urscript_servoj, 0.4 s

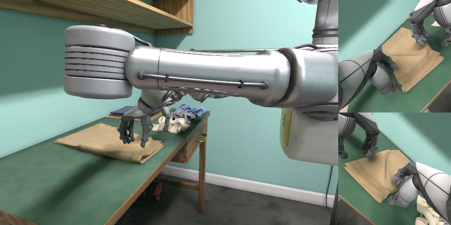R joints 60 48 -64 130 36 -88 78, 586 -91 878, 5 1 -100, 98 19 5, 45, tips 14 20 134, 25 81 135, 7 82 135, -11 82 131. L joints 85 54 -78 113 -125 67 -106, 589 67 879, 5 -1 -100, -97 22 -5, 45, tips 14 -20 134, 25 -81 135, 6 -81 135, -11 -82 132. Torso joints 610. Base. Camera 183 704 1171, 39 -89 -25, -92 -40 -1
servoj([1.0514, 0.8405, -1.1126, 2.2749, 0.6361, -1.5391, 1.3600]) # right
rq_move(144) # right
set_thumb([0.014, 0.020, 0.134]) # right
set_index([0.025, 0.081, 0.135]) # right
set_middle([0.007, 0.082, 0.135]) # right
set_ring([-0.011, 0.082, 0.131]) # right
servoj([1.4829, 0.9390, -1.3682, 1.9740, -2.1789, 1.1729, -1.8550]) # left
rq_move(145) # left
set_thumb([0.014, -0.020, 0.134]) # left
set_index([0.025, -0.081, 0.135]) # left
set_middle([0.006, -0.081, 0.135]) # left
set_ring([-0.011, -0.082, 0.132]) # left
set_torso([0.610])
set_base([0.000, 0.000, 0.0000])

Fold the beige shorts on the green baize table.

servoj([1.0593, 0.8303, -1.1164, 2.2746, 0.6366, -1.5509, 1.3643]) # right
servoj([1.4789, 0.9521, -1.3670, 1.9821, -2.1794, 1.1665, -1.8551]) # left
rq_move(146) # left
set_middle([0.006, -0.082, 0.135]) # left
set_base([-0.002, 0.005, -0.0092])
